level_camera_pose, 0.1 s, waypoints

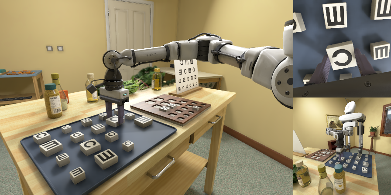R -120 258 571, 0 100 0, -81 0 59, 51. Base. Camera 288, 0 29 96, 100 -1 0
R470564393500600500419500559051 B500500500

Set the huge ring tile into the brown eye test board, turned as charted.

R471560394500600500419500559041
